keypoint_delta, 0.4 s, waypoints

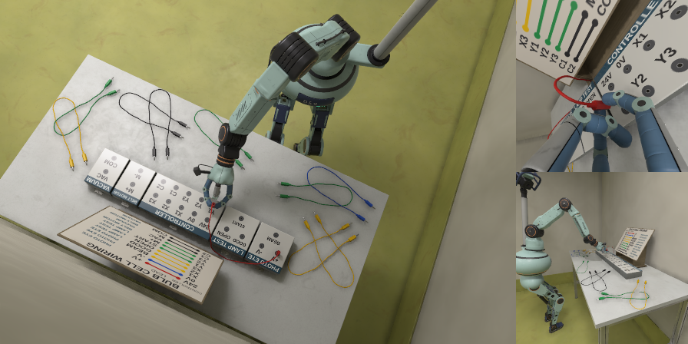R 8 1428 330, -21 57 -80, 16 82 54, 18, tips 0 28 99, 11 2 142, -11 3 142. Base. Camera 1531, 11 95 30, 99 -11 0

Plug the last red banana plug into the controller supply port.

R480509460502515511498490495t500500500i487498493m513498493 B500500500
